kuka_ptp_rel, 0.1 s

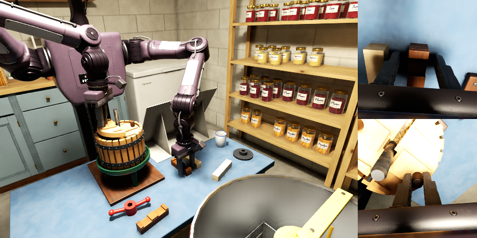R joints 130 20 -108 128 -69 28 -30, 328 -56 275, 1 -9 -100, 71 -70 7, 16. L joints 93 37 -126 96 -56 -1 -30, 464 205 28, 0 0 -100, 4 -100 0, 52. Torso joints 672. Base. Camera 1048 -224 584, -75 52 -41, 59 81 -5

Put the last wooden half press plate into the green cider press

R: PTP_REL {A1 -0.22, A2 -0.17, A3 -0.17, A4 -0.07, A5 0.12, A6 -0.29, A7 0.05}
R: GRIP(0.0)
L: PTP_REL {A1 0.01, A2 0.13, A3 0.17, A4 0.06, A5 -0.17, A6 0.00, A7 -0.07}
SET_torso({t1 -0.9})
